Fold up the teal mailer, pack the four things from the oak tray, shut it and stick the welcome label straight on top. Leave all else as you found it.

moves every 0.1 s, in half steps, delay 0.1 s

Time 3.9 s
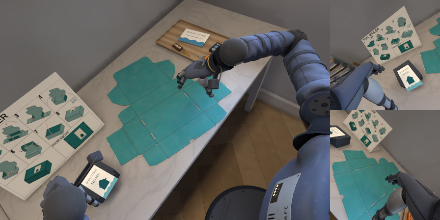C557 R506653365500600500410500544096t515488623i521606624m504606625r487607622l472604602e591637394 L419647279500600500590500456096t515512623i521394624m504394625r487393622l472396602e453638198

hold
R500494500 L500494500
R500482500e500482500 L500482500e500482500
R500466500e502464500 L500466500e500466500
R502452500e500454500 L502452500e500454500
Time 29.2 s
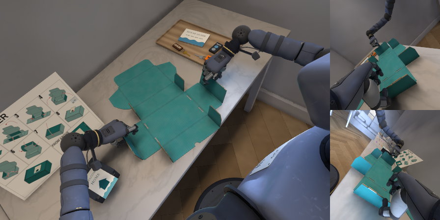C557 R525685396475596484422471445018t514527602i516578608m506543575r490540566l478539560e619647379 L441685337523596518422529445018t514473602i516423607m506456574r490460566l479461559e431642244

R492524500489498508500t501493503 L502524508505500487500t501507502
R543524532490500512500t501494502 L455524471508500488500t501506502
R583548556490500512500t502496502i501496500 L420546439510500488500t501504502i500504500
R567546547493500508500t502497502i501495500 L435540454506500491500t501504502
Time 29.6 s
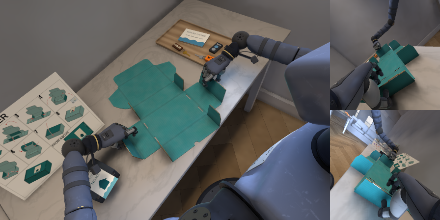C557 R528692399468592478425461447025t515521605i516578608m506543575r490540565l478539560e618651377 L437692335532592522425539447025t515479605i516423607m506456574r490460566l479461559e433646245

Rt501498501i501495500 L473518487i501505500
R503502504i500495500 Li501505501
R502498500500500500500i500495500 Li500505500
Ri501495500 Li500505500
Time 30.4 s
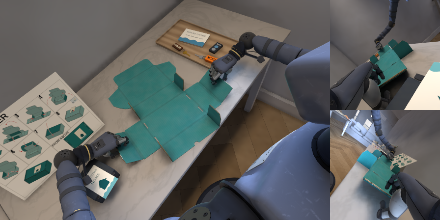C557 R533696404465591475426458448021t516518606i518565608m506543575r490540566l478539560e619652375 L431696331534591524426542448021t516482606i517435608m506456574r490460566l479461559e434647245

Ri501495500 Li500505500
Ri501495500 Li500505500
Ri501495500 Li501505500
Ri500495500 Li501505500
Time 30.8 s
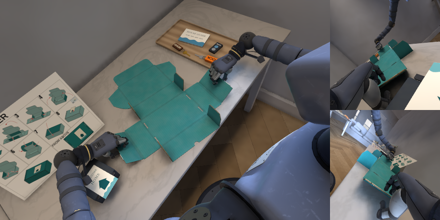C557 R533696404465591475426458448018t516518606i519559608m506543575r490540566l478539560e619651375 L431696331534591524426542448019t516482606i518440608m506456574r490460566l479461559e434647245

Ri500495500 Li501505500
Ri500495499 Li500505500
Rt500501500i500499499 Lt500499500i500501499
Rt500506499i501496497m500500498r500500499l501500498 Lt501495499i501503497m500500499r500500499l500500499
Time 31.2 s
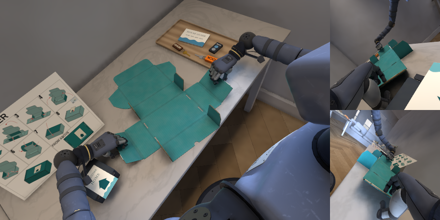C557 R533696404465591475426458448015t516518606i519554608m506543574r490540566l478539560e619651375 L431696331534591524426542448016t516482606i519446608m506456574r490460566l479461559e434647245

Rt500505500i500497500m500501500r499500500l501500500 Lt501497500i501503500m500500501r500500501l500500501
Rt501505500r500500501 Lt501495500i500503501
Rt501504500i500499501m500500501r500500501 Lt501495500m500500501r500500501l500500501
Rt501505500
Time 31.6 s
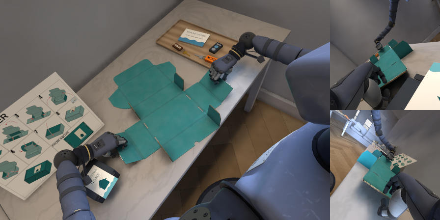C557 R533696404465591475426458448009t517524606i519551608m506544574r490540566l479539560e619651375 L431696331534591524426542448010t517477606i519449608m506456575r490460567l478461560e434647245

Rt500505500 Lt501495500
Rt500505500 Lt500495500
Rt500505500 Lt500495500
Rt500505500 Lt500495500
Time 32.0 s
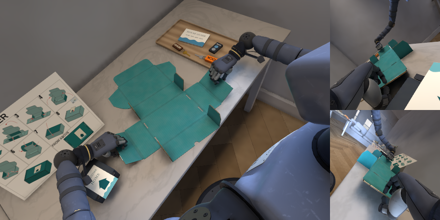C557 R533696404465591475426458448002t517530606i519551608m506543574r490540566l479539560e619651375 L431696331534591524426542448003t518471606i519449608m506456575r490460567l478461560e434647245

Rt500502499i500498499 Lt500497500i500501499
Rt501505497i502493496m500500498r500500497l500500498 Lt500496498i501506496m500500498r500500498l501500498
Rt501509494i502488492m500500497 Lt500492495i502510493m500500497r500500497l501500497
Rt501511494i501487491m500500497r500500497l501500497 Lt501489494i503513491m500500497r500500497
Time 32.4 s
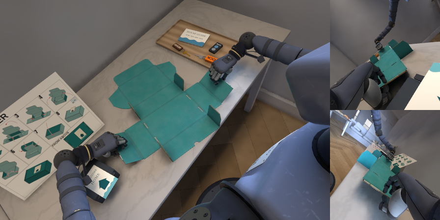C557 R533696404465591475426457448000t518533607i522552608m506543573r490540565l479539559e619651375 L431696331534591524426542448000t518467607i519448608m506456574r490460566l479461559e434647245

Rm500500497r500500497l501500497 Lt501490494m500500497r500500497l501500497
Ri501488492m500500497r500500497 L500500498500500500500m500500497r500500497
Rt501509494m500500497r500500497l500500498 Lm500500497r500500497l500500498
Rm500500497r500500497l500500498 Lm500500497r500500497l500500498
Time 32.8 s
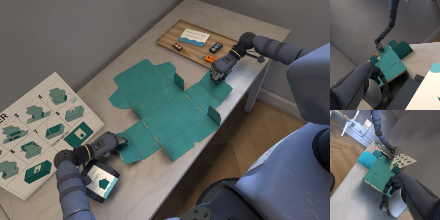C557 R533696403465590475426457448000t517534607i520551607m506544569r490540561l479539556e619652375 L431696331535591524426542448000t518466606i519448608m506456570r490460562l479461556e434647245

hold
Rm500500497r500501497l500501498 Lm500500497r500499497l500499498
hold
Rm500500497l500501498 Lm500500497l500499498
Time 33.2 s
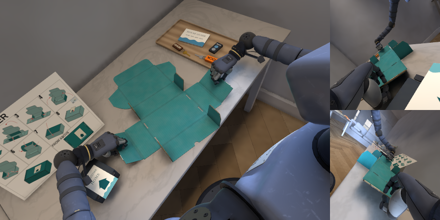C557 R534696403465590475426457448000t517534607i519551607m506544566r490540558l479540553e619652375 L431696331535591524426542448000t518466606i519448608m506456566r491460559l479460553e434647245

Lm500500497r499499498l500499498
Rm500501498r499501499l500501499
hold
Lm500499499r500498499l500499499
Rr500502499l500501499
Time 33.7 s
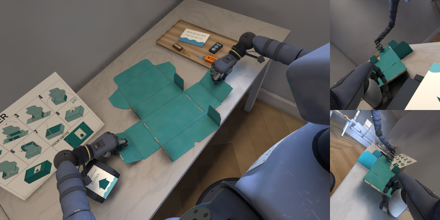C557 R533696403465590475426457448000t517534607i519551607m506545563r490541557l478541552e619652375 L431696331535591524426542448000t518466606i519448608m507456563r490459556l478459551e434647245

R495496497503500495500 L505496503496500503500
R467468478512500481500 L532470524488500519500
R438440458522500469500 L558442543478500533500e475458499
R435438454524502468500 L562438544476500534500
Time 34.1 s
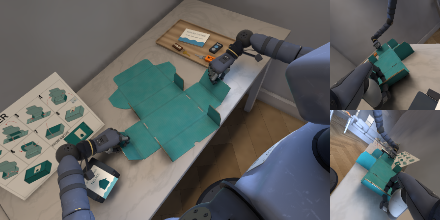C557 R529692401474594481423467445000t517536605i519550607m506545563r490543556l478542551e619650376 L435692334527595519422533446000t518464605i519450608m507455562r490457556l478458550e433646244

R449450464521502473500t502510495i503488492 L552450536481498526500t500491496i503513491
R454462467515500476500 L548462533485500524500
R452466465514500479500 L548466535484500522500
R449470464514500479500 L551470536484500522500
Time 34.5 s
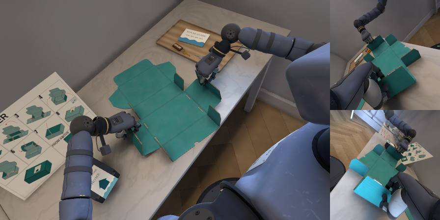C557 R519682394494600496418492443000t518535606i519550609m506545563r490543556l478542551e614644382 L445682341506600505418507443000t518465606i519450609m507455562r490457556l478458550e429638249

R445476460515498476500e433478522 L555476538484500522500
R442484459515498476500 L558484541484502522500
R440490457514500479500t501510495i503486488 L560492543484502520500i504514487
R440500457512500481500 L560500543485500517500
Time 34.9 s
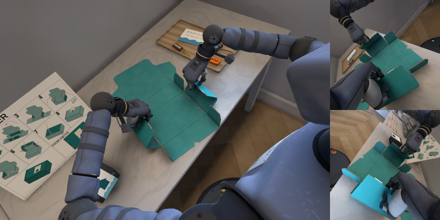C557 R509677386511599508419514443000t518535605i519552610m506545563r490543556l478542551e600640387 L456677349489599493419487443000t518465605i519449610m507455562r490457556l478458550e429635262

R445508462509498484500 L555508538489500515500
R466508476504498491500t501509497i503484487 L534508524
R492504493500500498500t501506498i502487490 L508504507t500494499i503513490
R531494520493500508500t500502500i501495497 L471492479504502491500t500498500i501505497
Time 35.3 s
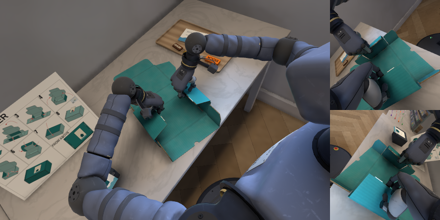C557 R500677380520597515421525445000t518536604i519553610m506545563r490543556l478542551e585638387 L464677355480597486421476444000t518464604i519447611m507455562r490457556l478458550e433635275

R560486541487498517500t500499500i500501500 L440484459511502483500t500501500i500499500
R574488552484500520500t500497500i500502500 L426488448514500479500t500503500i500498500
R576498552484500520500t500496500i499503500 L423498446514500479500t500504500i500497500
R569508549484500522500t500495500i499504500 L431510451514500479500t500505500i499496500
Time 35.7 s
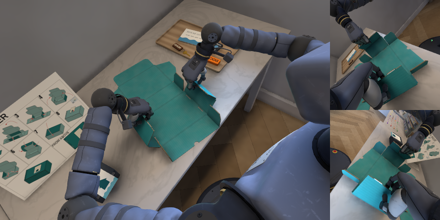C557 R512675388509599507418511443000t518534604i519554610m506545563r490543556l478542551e598639387 L453675347491599494419489443001t517466604i519446611m507455562r490457556l478458550e429635263

R560512543484500522500t499489501i498513498m500499505r500498504l500498503 L440512457514500479500t499509500i498487498m500501505r500502504l500502504
R543492530487500517500i499511498m500498507r500499504l501497505 L457492472512500481500t499509502i499489498m500502507r500501504l501503504
R524468515490498512500t499495501i499507498m500498507r500498507l501497505 L476466485509500486500i499492498m500502508r500502507l500501504e493486475
R505448503493498508500t500501501m500500506r500500504l501499504 L495448497506500491500t500500502i500498499m500500506l500500502
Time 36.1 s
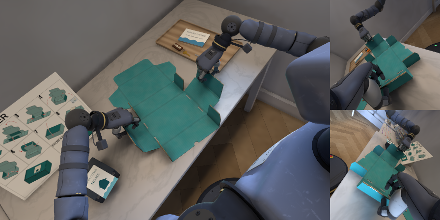C557 R522674396495600497418494443016t517523605i518566609m506543568r490542559l478540554e614640385 L442674339505600504419506442015t517476605i517434609m507457568r490458559l478460554e428635250

R491442494495500505500t501505499m500501505r500500503l500500504 L509442506t501496500i500500499m500499505r500500504l500500502
R469450480t501504500r500500502 L531452522r500500502
R448468464t500503501r500500502e462492512 L551468530r500500502l500500502
R425488452500500500500r500500502 L571492506
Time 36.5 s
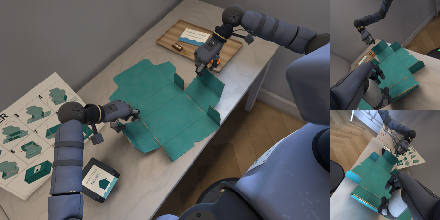C557 R518664393491599494419489443013t517527605i517566608m506543574r490541564l478539559e612638386 L447664342508600506419510443013t517473606i517434608m507456574r490459564l478460556e427632251

R411502447498500502500r500500502l501500501 L580512473r500500502l501500502
R404506442499500504500r500499501 L586520453
R407508444499500504500r500499501 L585522449
R423522453500500500500 L571538446496500503500l500500501
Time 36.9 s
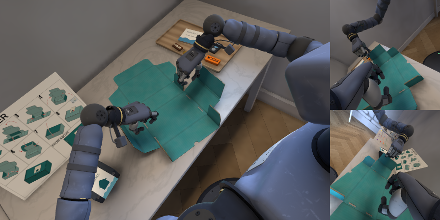C557 R499664381490599493419488442012t517528607i517566608m506544574r490541566l479539560e598640387 L464666337508600506419510442012t518473606i517434608m507456574r490459566l479460558e427634248

R444540465504500497500 L554556446493500508500l500501501
R458554474505502495500 L545564444492500510500
R469558478505500493500 L542560444494500509500e505500466
R478544484505500495500 L528536466495500507500
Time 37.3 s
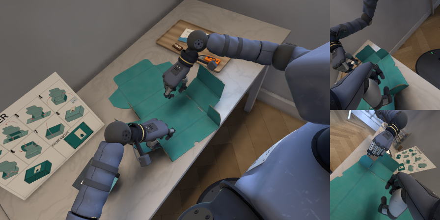C557 R487673374493600495419491443012t517528607i517566608m506544574r490540566l479539560e586643385 L475677325502600501419502442013t518473606i517434608m507456574r490459566l479461559e429636239

R488526490504500497500 L510512488
R495512497
R500506500
hold
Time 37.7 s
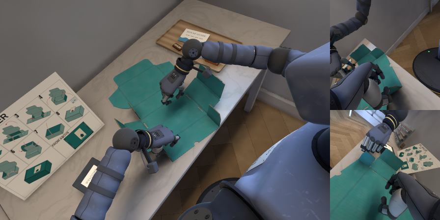C557 R485678372495600496419494442012t517528607i517566608m506544574r490540566l479539560e582645383 L478681322500600500419500442013t518473606i517434608m507456574r490459566l479461559e429636236

R502500498502500500500
R500498500
hold
hold
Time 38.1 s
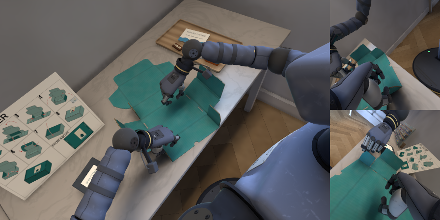C557 R485678372496600497419495442012t517528607i517566608m506544574r490540566l479539560e582645383 L478681322500600500419500442013t518473606i517434608m507456574r490459566l479461559e429636236

Rt501497504i499504506m500500504r500500501
Rt501487514i499516515m499502520r500498512l500499504
Rt501475517i500530516m498522542r498508537l500500525
Rt499467512i503533509m498555545r497539553l497523546
Rt499473503i505521501m499553529r495565541l492558539
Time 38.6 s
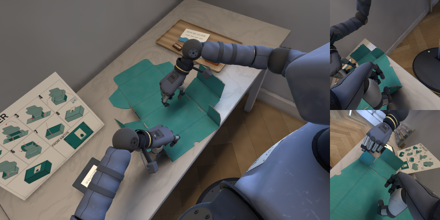C557 R485678372496600497419495442034t518516620i516584623m505546597r490538582l479537568e582645383 L477680322500600500419500442013t518473606i517434608m507456574r490459566l479461559e429636236

Rt497484498m500537508r498558517l493563516
Ri502503500m500518500r501526501
Rr502511498l500516494
Rl500505497
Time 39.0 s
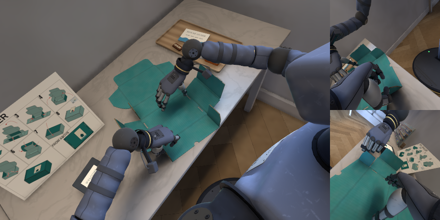C557 R485678372496600497419495442096t516489623i521605624m504601625r486602623l472599605e582645383 L477680322500600500418500442013t518473606i517434608m507456574r490459566l479461559e429636236

hold
R500504500 L500502500
R496536499502500498500 L498512500
R489570496503500493500 L498526500
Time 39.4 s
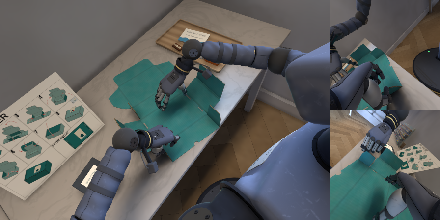C557 R485678372496600497419495442096t515488623i521604625m504606626r488607622l473601604e582645383 L477681322500600500419500442013t518473606i517434608m507456574r490459566l479461559e429636236

R487584495503500493500 L498532502
R489576498503500495500 L498532502
R496560499 L496532503
R500544500 L498530500
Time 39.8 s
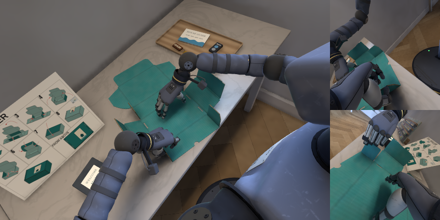C557 R483694372500600499418499442096t515488623i521604625m504606626r488607622l473601604e579650379 L477687322500600499418500442013t518473606i517434608m507456574r490459566l479461559e430638236

R500530500 L500520500
R500520500 L500508500
R502522500
R502526500 Lt500497501i500503500
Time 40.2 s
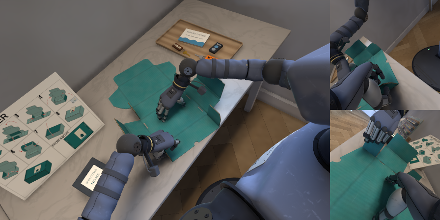C557 R482700372499600499418498442096t515488623i521604625m505606625r488607622l473601604e578652377 L477691322500600500419500442013t518473606i517434608m507456574r490459566l479461559e431639236

R502526500 Lt500495500i501505500
R502526500503500493500m499502501e498498500 Li501505500
Lt500497500i501505500
Li500505500
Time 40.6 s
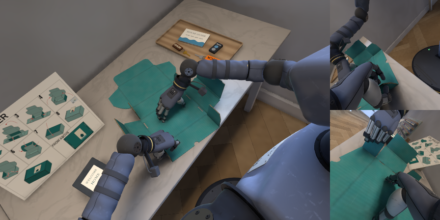C557 R482700372497600499418497442096t515487622i521604625m505605624r488607622l473601604e579652377 L477691322500600500418500442007t518469606i518438608m507456574r490459566l479461559e431639236

Rm498503502 Lt500498500i500505500
Lt500498500i500505500
Rt501502500m498504502 Lt500497500i501505500
Lt500502500i501505500
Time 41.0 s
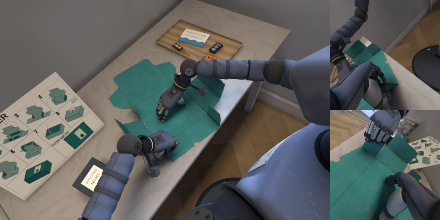C557 R482700372497600499418497442096t515487622i521604625m505605625r488607622l473601604e579652377 L477691322500600500418500442002t517467607i518444608m507456574r490459566l479461559e431639236

Rt501502500 Lt500499499i500501499r500500499
Rt501504501m498504501 Lt501496497i501503497m500500498r500500497l500499498
Rt501505501 Lt501490495i501507495m500500497l501500497
Rm497505501 Lt501490496r500500497l501499497
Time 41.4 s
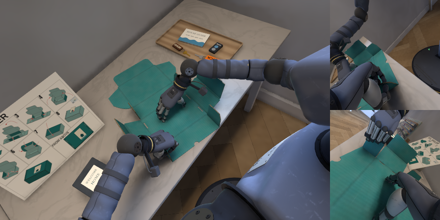C557 R482700372496600499419497442096t515487622i521604625m505605625r488607622l473602604e579652377 L477691322500600500418499442000t518466606i519447607m507456574r490459565l479461559e431639236

Li501506497m500500497r500500497l501499498
Rt501504501 L496500503t501490496m500500497r500500497l501500498
L492494510m500500497r500500497l500500498
L487488517m500500497r500500497l500500498
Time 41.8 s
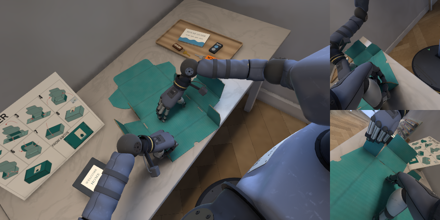C557 R483700372497600499419497442096t515489622i521604625m504607626r488607622l473602604e579652378 L477691322500600500418499442000t518464606i520450606m507455571r490459562l479460556e431639236

L481482526m500500497l500500498
L474480534i501506496m500500497r500499497l500499498
Rt502503501 L466482544m500500497l500499498
R502528500m499503500 L464484551t501490495i502509495m500500497
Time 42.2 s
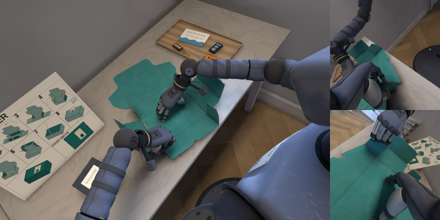C557 R482700372497600499419497442096t515489622i521604625m503607626r488607622l473602604e579652378 L474687326500600499418499442000t518463606i519449607m507454567r490459558l479460553e430639240

L462492553m500500497r499499499l500499499
Rm501502500 L462502555
Rm502500500 L464514552500500500500
L465524548m500500499r500499499
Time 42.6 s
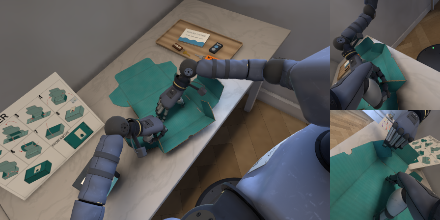C557 R482700372497600500418498443096t514491623i521604625m500609625r487607622l473602603e579652378 L467685336500600500418500442000t518463606i519449607m507454564r490458557l478459551e430640248

Rt504502501m503499501 L470532541
Rm503498501 L474538534
Rm504497501 L481538526
Rt503501500 L486536519t502493497i502508495
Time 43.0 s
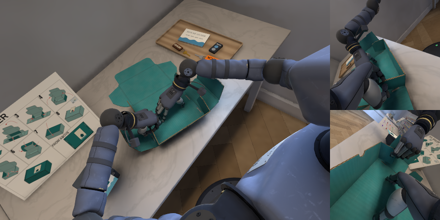C557 R482700372498600500418498443096t515491623i521604625m501609624r488607622l472602603e578651378 L462688345500600500418500442000t517463605i519449608m507454563r490457556l478458551e432642256

Rt503501500m505496502 L492528510t501497499i501503498
Lt501501500i500499500
Ri500502499m505495502 Lt501502500i500498500
Rm505494502 Lt500504500i499496500
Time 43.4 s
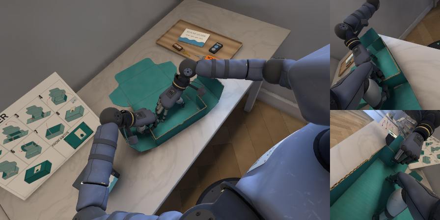C557 R482700372498600500418498443096t516490623i521604625m503609624r488607622l472603603e578651378 L460692348500600500418500442000t516464605i519449607m507454563r490457556l478458551e433644258

L498508500t500504500i499495500
Rm504493503 Lt500511501i498486500m500501505r500502503l500501503
Ri500504499 Lt500508502m500503508r500502506
Rm502493503 Lt501503501m499501508r500502506l501502506
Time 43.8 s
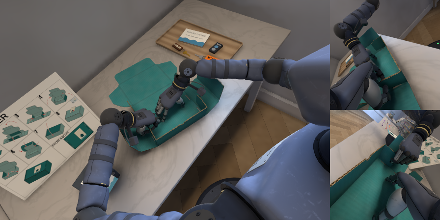C557 R482700372498600500418498443096t515490623i521603625m505609624r488607622l472603603e578651378 L460692347500600500418500442006t517470606i518442607m507455562r490458557l478459552e433644258

Rm501492503 Lm499500512r500500502
Lm499499511r500500502l500500503
Ri500499500m501491502 L498510500m500499512r500500502l500500502
Rm500491502 L495508505m500499509r500501503l500500502
